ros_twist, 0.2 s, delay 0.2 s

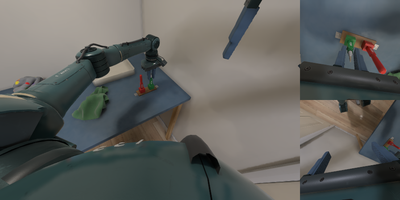R 337 -103 440, 0 0 -100, 0 100 0, 110. L 622 209 104, -1 1 -100, -81 59 1, 21. Base. Head 20 50. Camera 102 26 533, 60 22 -77, 34 -94 0

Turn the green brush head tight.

right_twist: {linear: {x: 0.000, y: 0.000, z: 0.000}, angular: {x: 0.00, y: 0.00, z: 0.00}}
right_gripper: {position: 0.110}
left_twist: {linear: {x: 0.000, y: 0.000, z: 0.000}, angular: {x: 0.00, y: 0.00, z: -0.02}}
left_gripper: {position: 0.006}
cmd_vel: {linear: {x: 0.000, y: 0.000}, angular: {z: 0.00}}
head: {pan: 0.00, tilt: 0.00}
